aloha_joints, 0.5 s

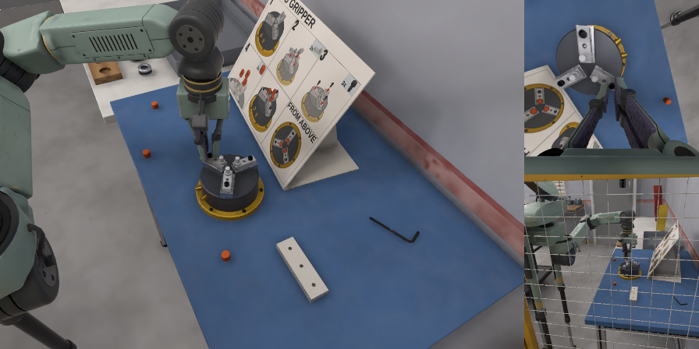R joints -86 106 67 118 65 102 80, 580 150 104, 0 0 -100, -89 46 0, 9. Torso joints 593. Camera 419 -334 601, 33 57 -75, 88 -47 4
[-1.495, 1.850, 1.177, 2.055, 1.134, 1.774, 1.389, 0.07, 0.593]

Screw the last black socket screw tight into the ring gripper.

[-1.500, 1.883, 1.193, 2.055, 1.118, 1.741, 1.989, 0.12, 0.591]
